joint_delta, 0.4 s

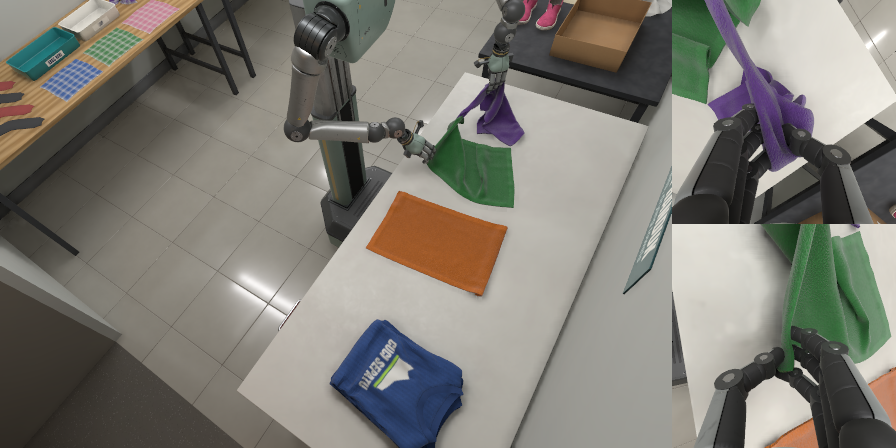R joints -18 21 -30 111 -16 -50 50, 372 -48 870, 41 36 -84, 90 -3 43, 1, tips 0 -8 143, 23 13 151, 0 11 150, -23 -7 142. L joints 75 57 -99 101 -69 -10 83, 463 327 979, -2 -3 -100, -66 75 -1, 0, tips 0 4 141, 23 -24 154, 0 -14 151, -23 5 144. Torso joints 939. Base. Camera 885 -1110 2266, -40 37 -84, 82 56 -14

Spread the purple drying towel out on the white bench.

R494512510496501489501499t500517490i500474488m500479490r500500499 L512519503483485503473500t500486492i500537485m500524489r500507496 B500500500
